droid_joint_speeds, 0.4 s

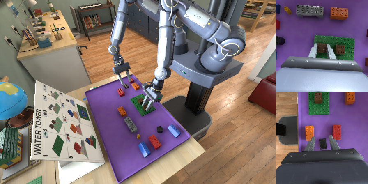R joints 7 53 -3 94 18 36 63, 489 -146 63, -2 47 -88, 100 5 0, 47. L joints -51 77 -47 116 148 23 69, 477 97 33, 48 0 -88, 0 -100 0, 30. Torso joints 533. Base. Camera 726 533 625, -31 -66 -69, -87 48 -7

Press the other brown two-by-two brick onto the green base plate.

[0.00, 0.00, 0.00, 0.00, 0.00, 0.00, 0.00, 0.57, 0.00, 0.00, 0.00, 0.00, 0.00, 0.00, 0.00, 0.60, 0.001, 0.000, 0.000, 0.000]
